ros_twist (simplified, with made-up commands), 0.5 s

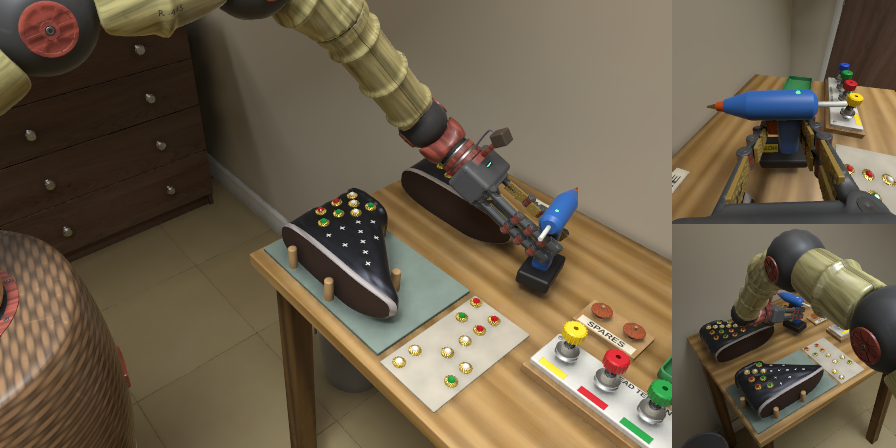R 863 -131 102, 38 -80 -46, -90 -44 3, 47. Camera 226 -577 694, 38 68 -63, 88 -48 0

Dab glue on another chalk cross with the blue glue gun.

twist: {linear: {x: -0.164, y: 0.085, z: 0.129}, angular: {x: -0.39, y: 0.77, z: 0.15}}
gripper: {position: 0.043}
